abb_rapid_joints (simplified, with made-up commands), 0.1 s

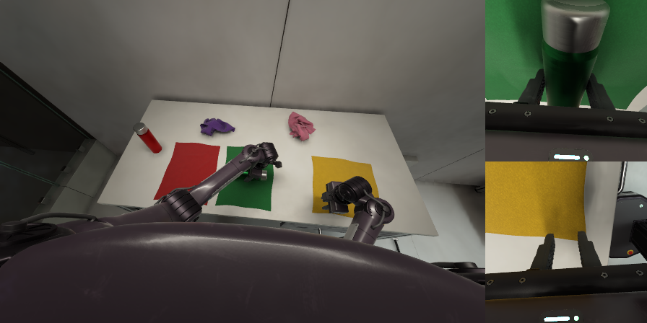R joints -9 -10 36 107 -67 -89 -60, 351 -323 943, 9 0 -100, -100 0 -9, 32. L joints 26 -5 -43 60 -25 -95 -27, 469 12 915, 1 34 -94, -100 2 0, 55. Torso joints 946. Base. Head 5 60. Camera 122 4 1640, 50 4 -87, 9 -100 0
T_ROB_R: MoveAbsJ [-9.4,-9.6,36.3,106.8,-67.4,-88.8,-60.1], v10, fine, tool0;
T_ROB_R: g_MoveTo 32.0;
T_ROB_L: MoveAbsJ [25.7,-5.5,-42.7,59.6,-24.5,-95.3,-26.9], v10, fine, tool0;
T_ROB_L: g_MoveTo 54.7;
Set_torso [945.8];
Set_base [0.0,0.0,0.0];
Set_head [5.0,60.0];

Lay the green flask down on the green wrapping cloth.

T_ROB_L: MoveAbsJ [25.5,-5.2,-42.5,60.0,-24.6,-95.4,-26.9], v20, fine, tool0;
T_ROB_L: g_MoveTo 48.2;
Set_head [5.1,59.9];
